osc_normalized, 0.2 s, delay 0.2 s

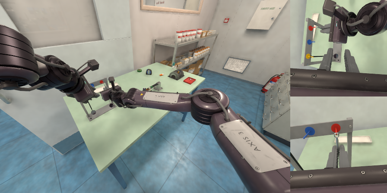R 641 296 1015, 69 69 -23, 70 -71 0, 3. L 472 256 1113, 66 5 -75, -57 -62 -54, 26. Base. Camera 141 8 1369, 78 5 -63, 7 -100 0

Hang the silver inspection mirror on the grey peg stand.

[0.025, 0.025, -0.005, 0.000, 0.000, 0.000, 0.99, 0.000, 0.000, 0.000, 0.000, 0.000, 0.000, 0.53, 0.000, 0.000, 0.000]
